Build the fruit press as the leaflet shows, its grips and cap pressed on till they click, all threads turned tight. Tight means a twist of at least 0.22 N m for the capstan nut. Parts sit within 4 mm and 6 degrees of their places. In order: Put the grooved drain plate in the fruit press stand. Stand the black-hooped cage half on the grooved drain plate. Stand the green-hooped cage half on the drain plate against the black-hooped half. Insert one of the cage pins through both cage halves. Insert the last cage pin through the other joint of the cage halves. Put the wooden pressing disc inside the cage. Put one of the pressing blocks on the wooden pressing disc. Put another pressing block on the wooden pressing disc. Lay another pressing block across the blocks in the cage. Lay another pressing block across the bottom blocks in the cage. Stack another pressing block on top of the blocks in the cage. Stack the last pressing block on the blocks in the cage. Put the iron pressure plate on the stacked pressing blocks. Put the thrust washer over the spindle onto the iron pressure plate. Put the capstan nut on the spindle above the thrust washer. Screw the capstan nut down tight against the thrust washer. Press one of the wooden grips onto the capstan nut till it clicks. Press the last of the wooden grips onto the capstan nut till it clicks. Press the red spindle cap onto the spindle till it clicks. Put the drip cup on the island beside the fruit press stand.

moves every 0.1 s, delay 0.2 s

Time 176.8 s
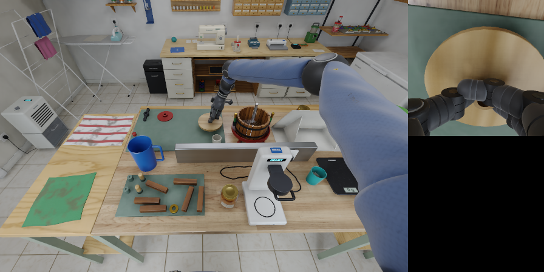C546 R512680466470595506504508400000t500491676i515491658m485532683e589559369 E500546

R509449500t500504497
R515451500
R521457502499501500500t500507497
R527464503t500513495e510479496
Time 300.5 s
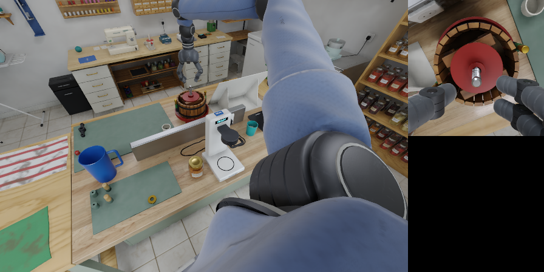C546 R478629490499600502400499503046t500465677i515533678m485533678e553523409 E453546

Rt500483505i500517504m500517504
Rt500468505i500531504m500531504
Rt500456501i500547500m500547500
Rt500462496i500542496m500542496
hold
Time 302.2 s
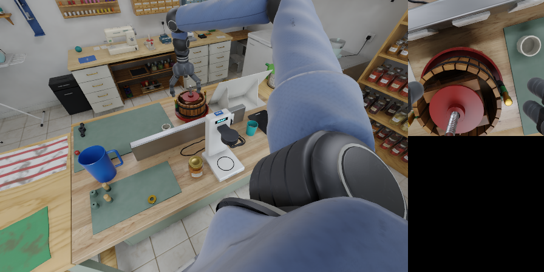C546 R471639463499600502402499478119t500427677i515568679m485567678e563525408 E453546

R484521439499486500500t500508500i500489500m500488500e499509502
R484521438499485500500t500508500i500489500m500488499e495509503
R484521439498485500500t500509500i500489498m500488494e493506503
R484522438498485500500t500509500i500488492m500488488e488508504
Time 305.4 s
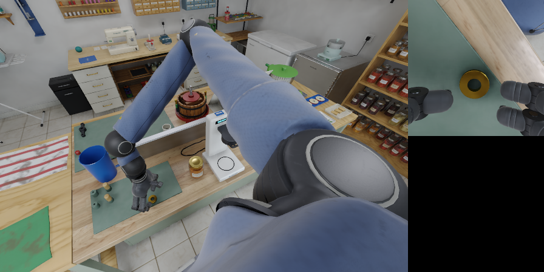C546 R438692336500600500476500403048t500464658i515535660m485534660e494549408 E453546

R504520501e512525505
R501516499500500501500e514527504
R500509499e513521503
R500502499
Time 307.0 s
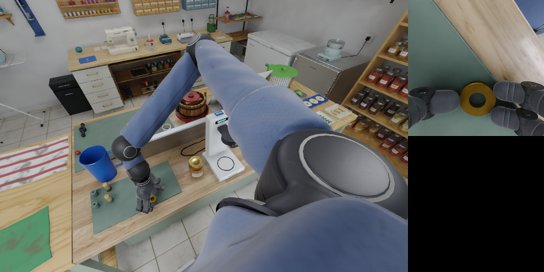C546 R439700337500600500476500403032t500472658i515527659m485525660e498560409 E453546

Rt500501499i500499500m500499500
Rt500505498i500497499m500497499
Rt500508497i500495498m500496498
hold
Rt500508497i500494499m500493498
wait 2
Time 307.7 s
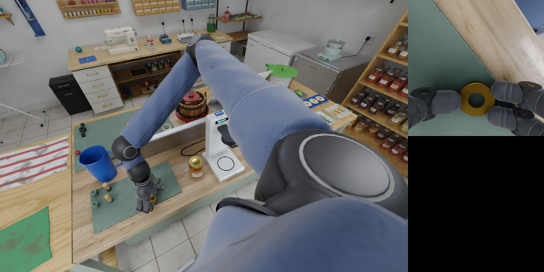C546 R439700337499600500476500403029t500473658i515525659m485523659e498560409 E453546

R500496498
R500491499
R500481498
R501472501
R504465513e520472505
R507462528500499499500
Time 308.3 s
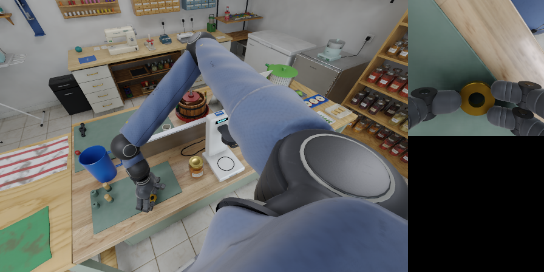C546 R439695337499600500476500403028t500473658i515525660m485523660e500555409 E453546

R511466543500498499500
R514473554500497500500
R515478558500497500500e558483505
R514477560e553482502
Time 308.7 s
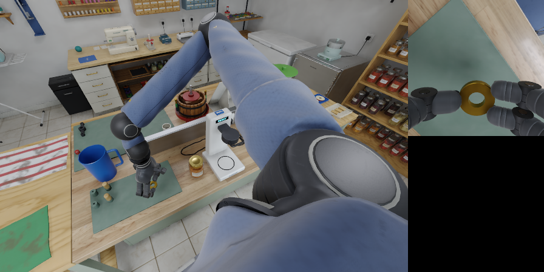C546 R443680352499600500478500402028t500473658i515525660m485523660e519543413 E453546

R513477558501498499500e547485500
R513477559501497499500e547488499
R514476558501497500500e544490497
R515476559501498500500e539490496
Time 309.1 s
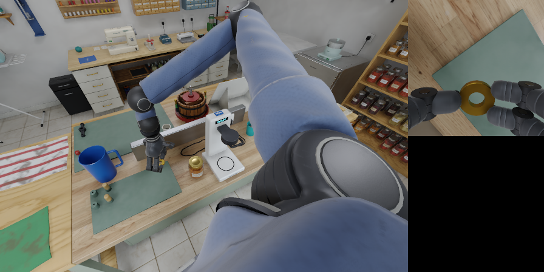C546 R449670380499600499482499402028t500473658i515525660m485523660e540537413 E453546

R515477558501498499500e532493496
R514477559501498499500e528494496
R514477558501498499500e522494496
R514476558501498500500e518494496
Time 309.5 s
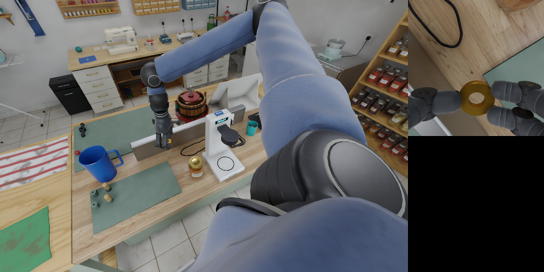C546 R455662402499600499485499401028t500473658i515525660m485523660e555533411 E453546

R514476558501497500500e515492496
R514477558502497499500
R514476559502498499500
R514477558501498499500
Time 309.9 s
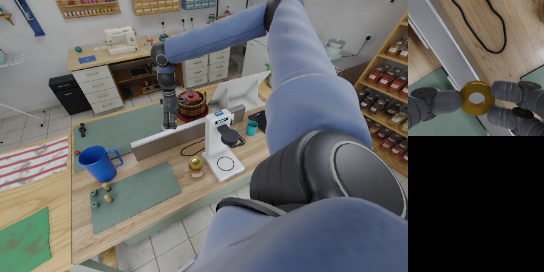C546 R461653428499600498489498401028t500473658i515525660m485523660e562529409 E453546

R515476559501498500500e495494500
R515476558501498499500e491491500
R514475558502497499500t500507497i500493497m500493496e485491501
R513476557502497499500e480493502
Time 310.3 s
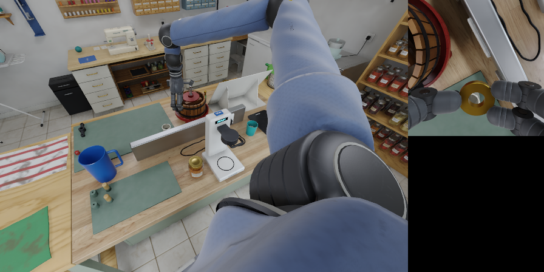C546 R467644453499600498492498400028t500473658i515525660m485523660e561526409 E453546

R513478554e476495503
R512483547501498499500e475498503
R508496532e479502503
R504508516
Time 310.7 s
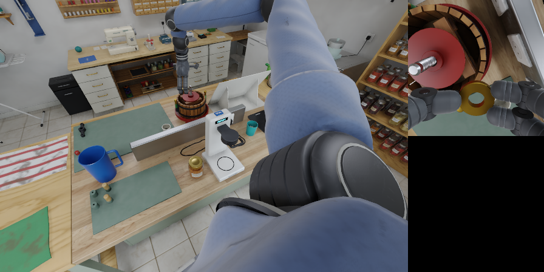C546 R473635477499600499496498400028t500473658i515525659m485523660e554523409 E453546

R501508505
R500502500
hold
hold
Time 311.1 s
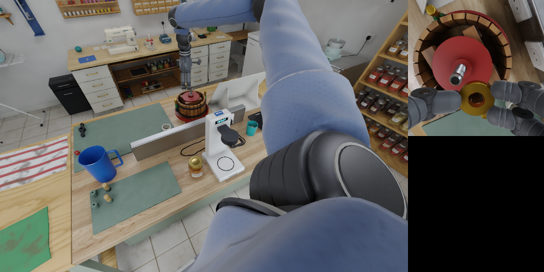C546 R475637485499600499497499400028t500473658i515524659m485523660e551524409 E453546

hold
hold
R504500505
R507502512501500501500
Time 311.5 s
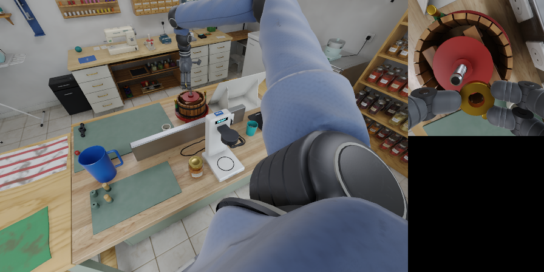C546 R475637485500600500497500400028t500473658i515524659m485523660e551524410 E453546

R508502513
R507501511
R504499505
R501498500
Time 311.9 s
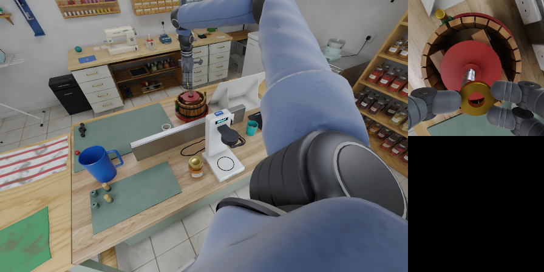C546 R477639490499600500497500400028t500473658i515524659m485523660e550526410 E453546

R500501498
R500505498
R500507498
R500508498
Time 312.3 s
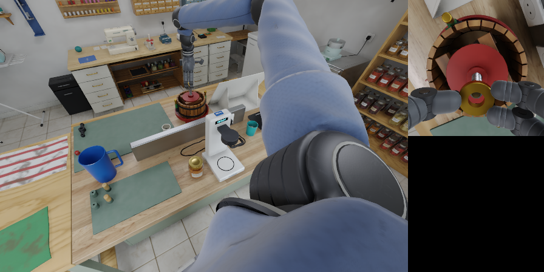C546 R478640491499600500497500400028t500473658i515524659m485523660e550527410 E453546

R500513497
R500520497
R500525497500500501500
R500526498
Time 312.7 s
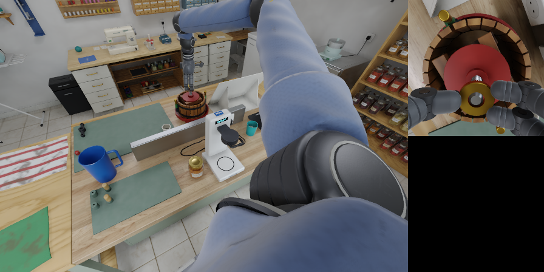C546 R478645491499600500497500400028t500473658i515524659m485523660e549530411 E453546

R500519498
R500512497
R500505497
hold
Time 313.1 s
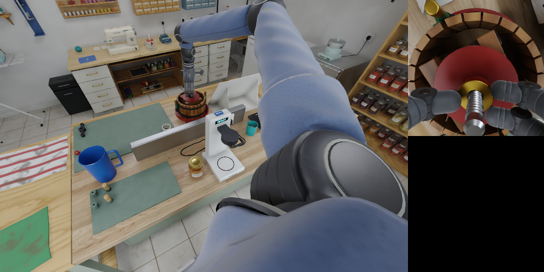C546 R478655491498600500497500400027t500473658i515525660m485521658e549535411 E453546

hold
Rt500505499i500494497m500497499
Rt500502500i500498499m500499500
Rt500499500i500501500m500501500
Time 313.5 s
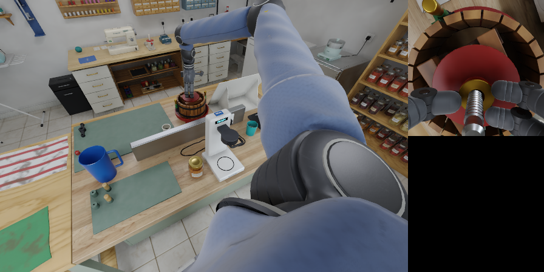C546 R477656491498600501497501400028t500473657i515525659m485521658e549535412 E453546

Rt500497500i500502500m500502500
Rt500496500i500503500m500504500
Rt500495501i500504500m500505500
Rt500492503i500507501m500510501
Rt500496501i500505500
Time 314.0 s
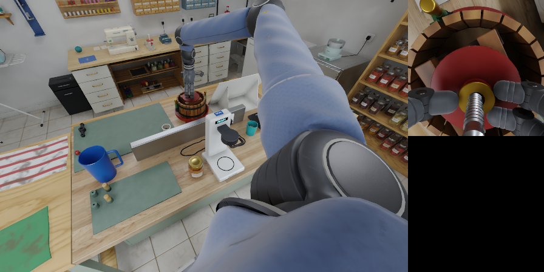C546 R478657491498600500497500400035t500469657i515529659m485524658e549535412 E453546

Ri500503500m500506501
Ri500501500m500503501
hold
hold
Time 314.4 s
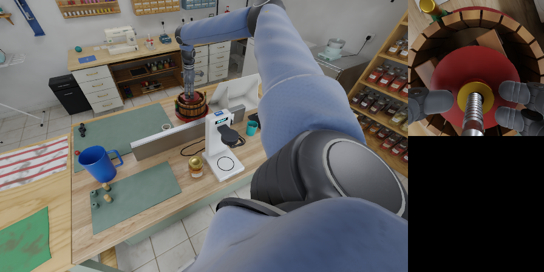C546 R478657491498600500497500400046t500465658i515533660m485533660e549535412 E453546

R500496498t500500501
R500485498
R500472498
R501461497
R500456498
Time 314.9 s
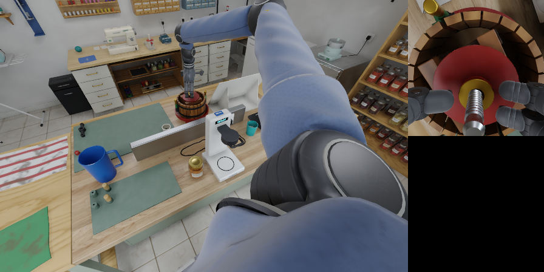C546 R478651491498600500497500400046t500465659i515533660m485533660e550533411 E453546

R500462498
R500473498
R500485498
hold
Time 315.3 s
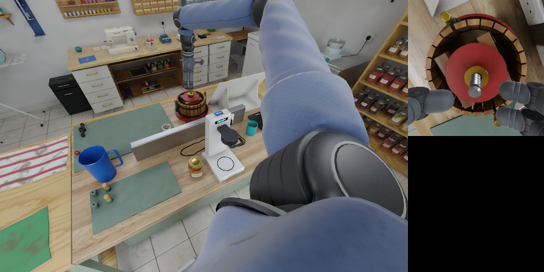C546 R478637491497600500497500400046t500465659i515533660m485533660e552527410 E453546

hold
hold
R500498498
hold
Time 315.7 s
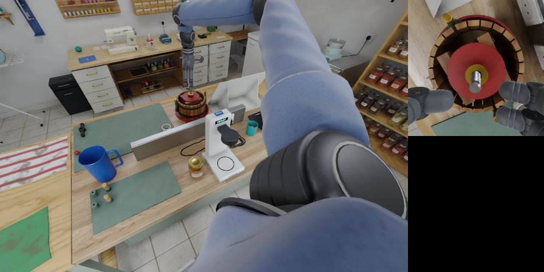C546 R478636491498600500497500400046t500465659i515533660m485533660e551526410 E453546

Rt500498503i500502503m500503503
Rt500487512i500514512m500515512
Rt500466519i500535519m500535519
Rt500458516i500543515m500543515
Rt500462506i500536506m500536506
Rt500476499
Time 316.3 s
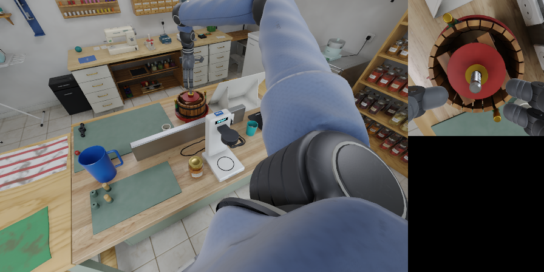C546 R478636491498600500497500400094t500442676i515558677m485558677e551526410 E453546

Rt500487497i500512498m500512498
Ri500507499
hold
hold
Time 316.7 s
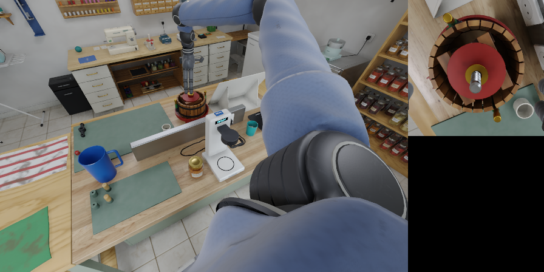C546 R478636491498600500497500400152t500410677i515588678m485588678e551526410 E453546

Rt500499500
Rt500506500i500495500m500494500
hold
Ri500495500m500495500
Rt500504500i500495500m500496500
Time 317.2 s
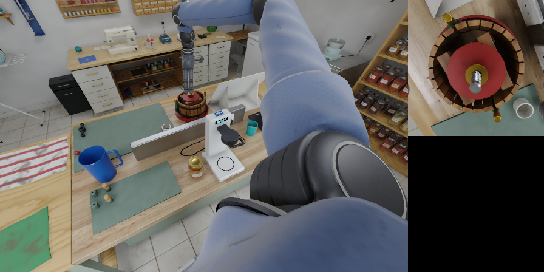C546 R478636491498600500497500400152t500412677i515588678m485587678e551526410 E453546

Rt500502502i500497501m500497501
Rt500514504i500489503m500488503
Rt500503501i500497501m500497501
Rt500512502i500490502m500490502
Rt500494497i500504498m500505498
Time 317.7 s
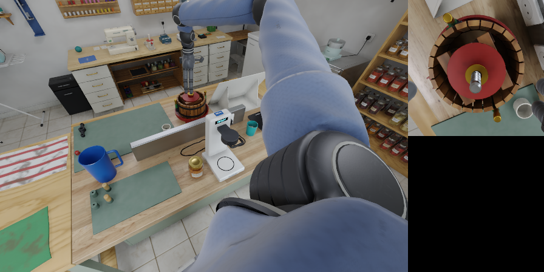C546 R478636491498600500497500400133t500422679i515578680m485577680e551526410 E453546

Rt500502500i500498500m500498500
Rt500492498i500506498m500507498
hold
Rt500495498
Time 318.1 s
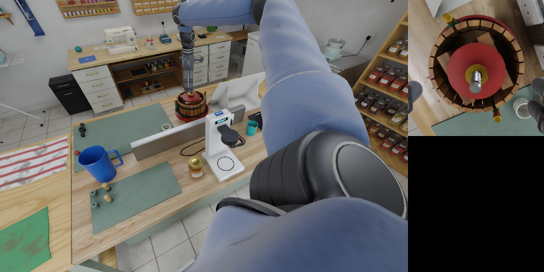C546 R478636491498600500497500400132t500423678i515577680m485576680e551526410 E453546

hold
hold
hold
hold
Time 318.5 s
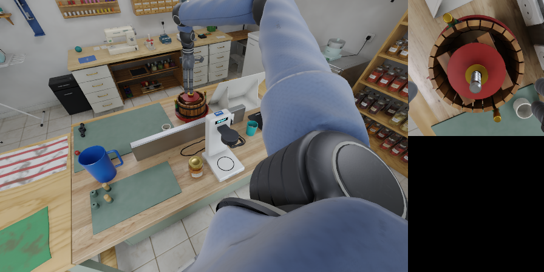C546 R478636491498600500497500400141t500417676i515581678m485581678e551526410 E453546

R501497497
hold
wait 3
B504503505
B512508513
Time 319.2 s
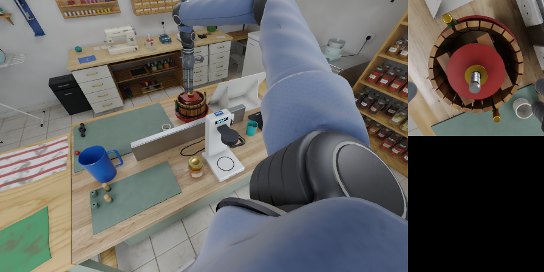C546 R478635490498600500497500400141t500417676i515581678m485581678e552526410 E453546

R497499498500500499500 B521514521
B528520529
B535525537
B539529543
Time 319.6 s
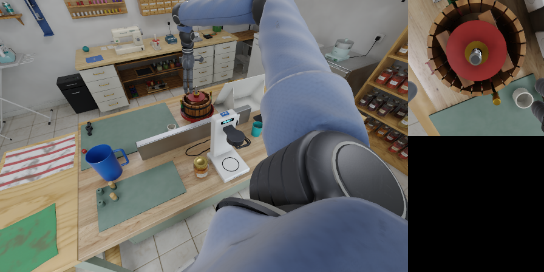C546 R476635491498600500497500400141t500417676i515581678m485581678e542527411 E453546

B542531547
B544532548
B544532548
B543531547
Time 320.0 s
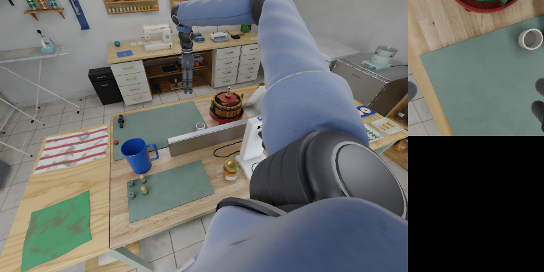C546 R477636490499600500497500400141t500417676i515581678m485581678e545526411 E453546

B539528543
B533523536
B525518528
B517513519
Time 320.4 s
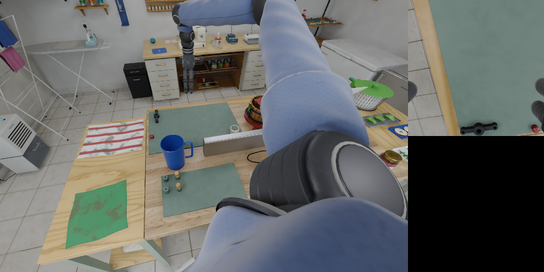C546 R478636490499600500497500400141t500417676i515581678m485581678e549526410 E453546

B509506509
hold
hold
hold
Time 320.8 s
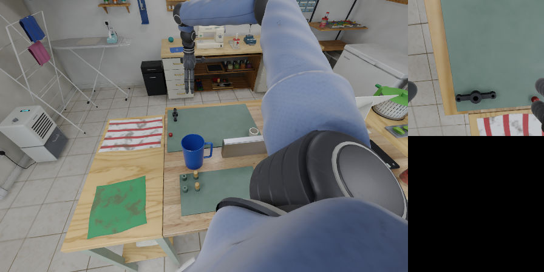C546 R480635490499600500497500400141t500417676i515581678m485581678e554526410 E453546

hold
hold
hold
hold
